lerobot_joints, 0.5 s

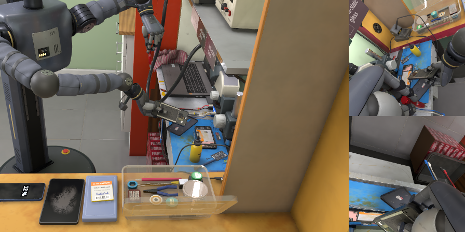R joints 84 1 -100 78 58 -40 -109, 604 198 864, 80 56 -21, -37 20 -91, 1, tips 15 37 124, 21 53 125, 4 53 126, -12 50 120, -27 49 109. L joints 145 73 -118 125 95 -72 37, 441 270 1079, 0 0 -100, -96 26 0, 0, tips 14 -41 124, 25 -55 127, 6 -49 124, -10 -42 60, -22 -41 54. Torso joints 610. Camera 1371 -854 1711, -47 69 -55, 78 61 10
{"right_j1.pos": 83.5, "right_j2.pos": 1.2, "right_j3.pos": -100.5, "right_j4.pos": 78.3, "right_j5.pos": 58.3, "right_j6.pos": -39.7, "right_j7.pos": -108.5, "right_grip.pos": 1, "right_thumb_x.pos": 15.1, "right_thumb_y.pos": 36.8, "right_thumb_z.pos": 124.1, "right_index_x.pos": 21.0, "right_index_y.pos": 53.5, "right_index_z.pos": 125.3, "right_middle_x.pos": 4.2, "right_middle_y.pos": 52.7, "right_middle_z.pos": 125.6, "right_ring_x.pos": -11.8, "right_ring_y.pos": 49.9, "right_ring_z.pos": 119.9, "right_little_x.pos": -27.4, "right_little_y.pos": 48.9, "right_little_z.pos": 108.8, "left_j1.pos": 145.3, "left_j2.pos": 73.3, "left_j3.pos": -117.5, "left_j4.pos": 125.4, "left_j5.pos": 95.2, "left_j6.pos": -72.3, "left_j7.pos": 37.1, "left_grip.pos": 0, "left_thumb_x.pos": 14.4, "left_thumb_y.pos": -40.7, "left_thumb_z.pos": 124.4, "left_index_x.pos": 25.4, "left_index_y.pos": -55.1, "left_index_z.pos": 127.1, "left_middle_x.pos": 6.1, "left_middle_y.pos": -48.7, "left_middle_z.pos": 124.1, "left_ring_x.pos": -10.1, "left_ring_y.pos": -41.5, "left_ring_z.pos": 59.8, "left_little_x.pos": -21.7, "left_little_y.pos": -40.6, "left_little_z.pos": 53.6, "t1.pos": 610.5}

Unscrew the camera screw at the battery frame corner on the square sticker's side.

{"right_j1.pos": 85.7, "right_j2.pos": 15.8, "right_j3.pos": -106.1, "right_j4.pos": 106.5, "right_j5.pos": 31.0, "right_j6.pos": -45.2, "right_j7.pos": -103.8, "right_grip.pos": 0, "right_thumb_x.pos": 15.4, "right_thumb_y.pos": 65.5, "right_thumb_z.pos": 111.2, "right_index_x.pos": 19.3, "right_index_y.pos": 32.1, "right_index_z.pos": 114.6, "right_middle_x.pos": 4.5, "right_middle_y.pos": 48.5, "right_middle_z.pos": 123.5, "right_ring_x.pos": -11.2, "right_ring_y.pos": 45.1, "right_ring_z.pos": 117.3, "right_little_x.pos": -27.3, "right_little_y.pos": 48.8, "right_little_z.pos": 108.8, "left_j1.pos": 145.2, "left_j2.pos": 72.5, "left_j3.pos": -117.4, "left_j4.pos": 125.6, "left_j5.pos": 95.2, "left_j6.pos": -72.4, "left_j7.pos": 38.5, "left_grip.pos": 0, "left_thumb_x.pos": 14.9, "left_thumb_y.pos": -45.7, "left_thumb_z.pos": 122.9, "left_index_x.pos": 22.5, "left_index_y.pos": -46.7, "left_index_z.pos": 124.4, "left_middle_x.pos": 6.2, "left_middle_y.pos": -49.9, "left_middle_z.pos": 124.0, "left_ring_x.pos": -10.2, "left_ring_y.pos": -41.5, "left_ring_z.pos": 60.0, "left_little_x.pos": -21.3, "left_little_y.pos": -41.0, "left_little_z.pos": 53.3, "t1.pos": 611.1}
